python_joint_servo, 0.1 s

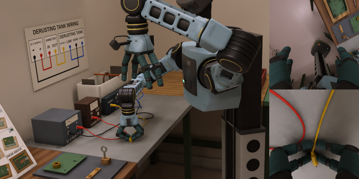R joints 45 49 -70 123 59 -92 -102, 355 -153 -8, -1 0 -100, -98 18 1, 5, tips 19 -10 109, 19 11 109, -19 12 109, -19 -14 109. L joints 169 64 -134 99 -56 115 -35, 362 360 408, 0 0 -100, 43 -90 0, 112, tips 19 66 131, 19 -66 131, -19 -66 131, -19 66 131. Torso joints 683. Base. Camera 506 1359 664, -12 -96 -27, -99 14 -7
right.servo_j([0.792, 0.864, -1.226, 2.144, 1.022, -1.599, -1.774])
right.gripper.move(0.005)
right.move_thumb(0.019, -0.010, 0.109)
right.move_index(0.019, 0.011, 0.109)
right.move_middle(-0.019, 0.012, 0.109)
right.move_ring(-0.019, -0.014, 0.109)
left.servo_j([2.950, 1.111, -2.342, 1.724, -0.978, 2.012, -0.608])
left.gripper.move(0.112)
left.move_thumb(0.019, 0.066, 0.131)
left.move_index(0.019, -0.066, 0.131)
left.move_middle(-0.019, -0.066, 0.131)
left.move_ring(-0.019, 0.066, 0.131)
torso.move(0.683)
base.move(0.000, 0.000, 0.000)

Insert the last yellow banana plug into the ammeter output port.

right.servo_j([0.790, 0.863, -1.229, 2.140, 1.019, -1.597, -1.775])
right.gripper.move(0.000)
right.move_thumb(0.019, -0.006, 0.109)
right.move_index(0.019, 0.006, 0.109)
right.move_middle(-0.019, 0.013, 0.110)
right.move_ring(-0.019, -0.015, 0.109)
left.servo_j([2.949, 1.109, -2.341, 1.723, -0.978, 2.012, -0.608])
